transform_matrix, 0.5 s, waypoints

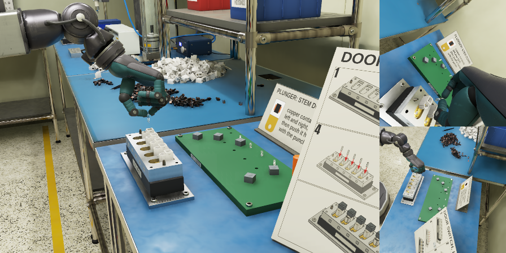R 693 -51 101, 0 -34 -94, 100 0 0, 0, tips 18 39 103, 19 56 103, 6 35 82, -8 31 74, -18 31 66. Base. Camera 504 -839 368, 31 89 -34, 94 -34 -4
matrix: 0.003 1.000 0.003 0.693 0.941 -0.002 -0.337 -0.051 -0.337 0.004 -0.941 0.101; gripper: 0.000; thumb: 0.018 0.039 0.103; index: 0.019 0.056 0.103; middle: 0.006 0.035 0.082; ring: -0.008 0.031 0.074; little: -0.018 0.031 0.066
base: 0.000 0.000 0.000

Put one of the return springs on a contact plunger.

matrix: -0.026 0.995 -0.093 0.694 0.970 0.003 -0.244 -0.052 -0.243 -0.097 -0.965 0.087; thumb: 0.018 0.038 0.104; index: 0.019 0.056 0.102; middle: 0.006 0.036 0.084; ring: -0.009 0.031 0.076; little: -0.018 0.032 0.069
